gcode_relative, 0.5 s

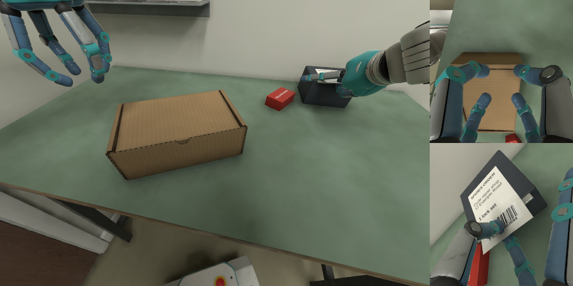R 438 -436 883, 72 -39 -58, -51 27 -82, 0, tips 0 -6 122, 89 0 115, 0 4 122, -91 0 113. L 450 104 966, -1 0 -100, 70 71 -1, 44, tips 0 29 123, 28 0 123, 0 -28 123, -28 0 123. Base. Head -16 46. Camera 154 -22 1063, 67 -19 -72, -27 -96 0

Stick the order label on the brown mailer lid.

T1 G91 G1 X-4.2 Y2.8 Z31.0 A0.8 B1.1 C0.0 S0.0
T1 M100 (index) -3.2 0.0 2.2
T1 M100 (middle) 0.0 0.7 1.2
T1 M100 (ring) 7.3 0.0 4.5
T2 G91 G1 X0.3 Y-0.3 Z-0.2 A0.0 B0.0 C0.0 S44.0
